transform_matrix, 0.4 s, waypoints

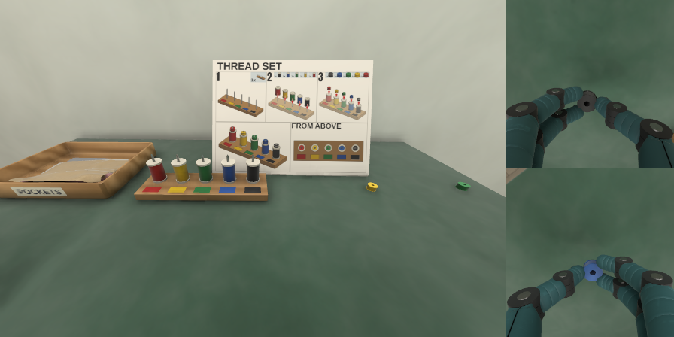R 297 -418 84, 1 1 -100, -91 42 0, 11, tips 0 -14 145, 12 15 146, -12 14 147. L 271 331 86, 0 -1 -100, 99 15 0, 11, tips 0 14 145, 12 -15 146, -12 -13 147. Base. Head 3 32. Camera 198 5 259, 85 5 -53, 5 -100 0
right matrix: -0.422 -0.907 0.007 0.297 -0.907 0.422 0.012 -0.418 -0.014 -0.001 -1.000 0.084; gripper: 0.011; thumb: 0.000 -0.014 0.145; index: 0.012 0.015 0.146; middle: -0.012 0.014 0.147
left matrix: -0.154 0.988 0.003 0.271 0.988 0.154 -0.009 0.331 -0.010 0.002 -1.000 0.086; gripper: 0.011; thumb: 0.000 0.014 0.145; index: 0.012 -0.015 0.146; middle: -0.012 -0.013 0.147
base: 0.000 0.000 0.000
head: 0.054 0.560

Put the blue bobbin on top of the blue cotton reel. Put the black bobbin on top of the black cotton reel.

right matrix: -0.252 -0.968 0.008 0.370 -0.968 0.252 0.016 -0.275 -0.018 -0.003 -1.000 0.115; gripper: 0.000; thumb: 0.000 -0.005 0.142; index: 0.012 0.009 0.144; middle: -0.012 0.008 0.144
left matrix: -0.108 0.994 0.008 0.349 0.994 0.108 -0.007 0.308 -0.008 0.007 -1.000 0.119; gripper: 0.000; thumb: 0.000 0.006 0.142; index: 0.012 -0.010 0.144; middle: -0.012 -0.007 0.144
